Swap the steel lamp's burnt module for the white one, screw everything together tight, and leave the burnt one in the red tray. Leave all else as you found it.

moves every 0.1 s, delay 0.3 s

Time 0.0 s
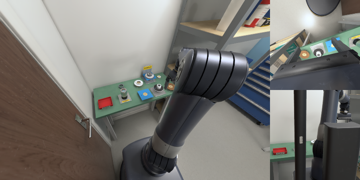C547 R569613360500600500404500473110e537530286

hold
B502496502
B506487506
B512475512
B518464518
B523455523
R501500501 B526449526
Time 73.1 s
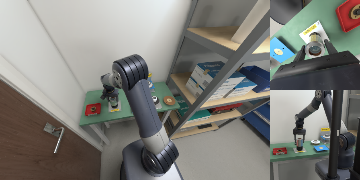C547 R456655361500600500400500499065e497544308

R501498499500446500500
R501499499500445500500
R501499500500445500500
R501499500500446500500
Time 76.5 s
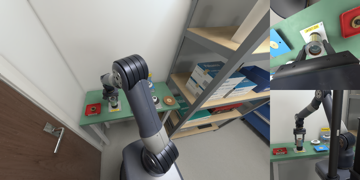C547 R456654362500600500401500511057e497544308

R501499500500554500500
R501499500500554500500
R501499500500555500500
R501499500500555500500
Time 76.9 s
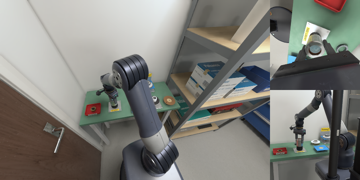C547 R456654362500600500433500574057e497544308

R501499500500553500500
R501499500500549500500
R501499499500540500510
R501499499500523500508
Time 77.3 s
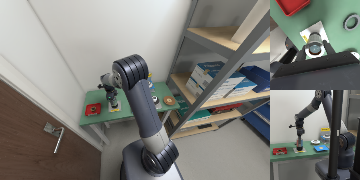C547 R456654362500600500519500598057e497544308

R501500499500507500500
R501500500
R501499500500499500500
R502499499500492500500
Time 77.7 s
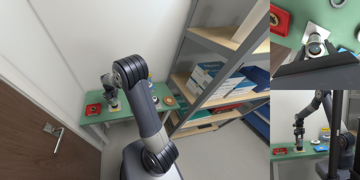C547 R456654362500600500562500579066e497544308

R501499499500482500500
R501499500500466500500
R501500500500452500500
R501500499500447501500
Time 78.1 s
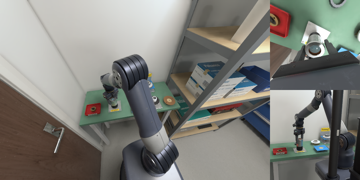C547 R457655362501600500555500583065e497544308

R501499499500446501500
R501499500500446500500
R501499500500446500500
R501499499500445500500
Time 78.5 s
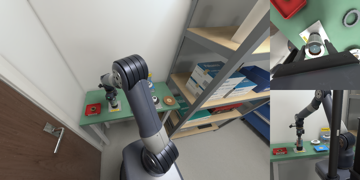C547 R456655362500600500487500599065e497544308

R501499499501445500500
R501500499500446500500
R501500500500446500500
R501499500500445500500
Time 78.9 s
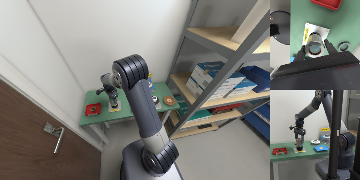C547 R457654362500600500425500566065e497544308

R501499499500445500500
R501499499500446500500
R501499500500446500500
R501499500500445500500
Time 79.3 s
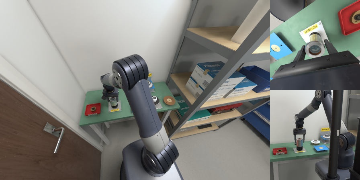C547 R456654362500600500402500478065e497544308

R501500500500445500500
R501500499500446500500
R501499499500446500500
R501499500500445500500
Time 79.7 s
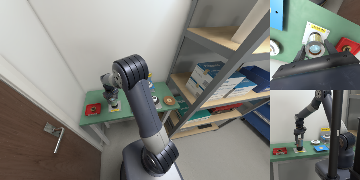C547 R456654362500600500442500419065e497544308

R501499500500447500500
R501499500500452501500
R501499499500460501500
R501500499501477500500
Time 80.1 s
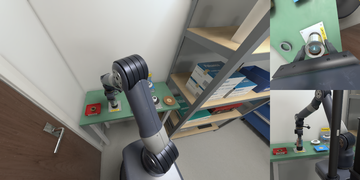C547 R456655362501600500530500405065e497544308

hold
R501499500500499500500
R501499500500500500482
hold
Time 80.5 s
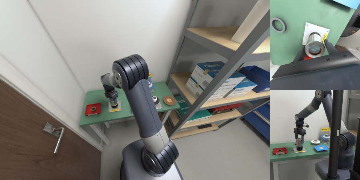C547 R456655362500600500570500429065e497544308

hold
hold
hold
hold
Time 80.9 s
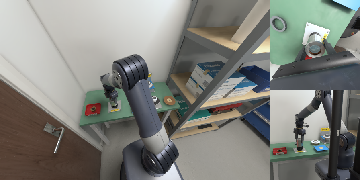C547 R456655362501600500571500430058e497544308

R501499499500508500500
R501499499500519500500
R501499499500534501500
R501499499500547501500
R501499499500553501500
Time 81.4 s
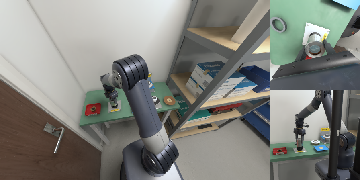C547 R456655362501600500564500424058e497544308

R501499500500555501500
R501499500500554500500
R501499500500555500500
R501499500500556500500
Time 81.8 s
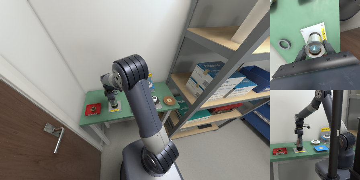C547 R457655362501600500509500400058e497544308

R501499500500555501500
R501499500500555501500
R501499500500555500500
R501499500500555500500
